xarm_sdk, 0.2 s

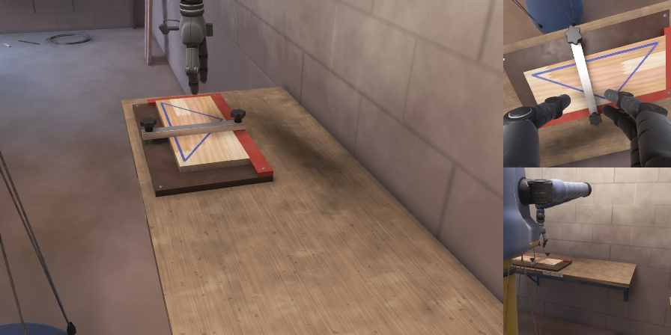R 658 34 1008, 3 2 -100, 45 89 3, 57, tips 0 -40 176, 15 39 178, -15 39 178. Base. Camera 203 -1236 1475, 39 79 -48, 90 -43 2
arm.set_servo_cartesian([657.6, 33.6, 1008.0, 178.1, 1.2, 153.4])
arm.set_gripper_position(317)
arm.move_thumb(0.0, -40.3, 176.4)
arm.move_index(15.2, 38.9, 178.4)
arm.move_middle(-15.2, 39.0, 178.3)
base.move(0.0, 0.0, 0.0)

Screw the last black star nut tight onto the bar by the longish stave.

arm.set_servo_cartesian([631.8, 38.4, 1015.3, 178.5, 0.6, 153.4])
arm.set_gripper_position(315)
arm.move_thumb(0.0, -40.2, 176.4)
arm.move_index(15.2, 38.7, 178.5)
arm.move_middle(-15.2, 38.9, 178.4)
base.move(0.0, -0.1, 0.0)
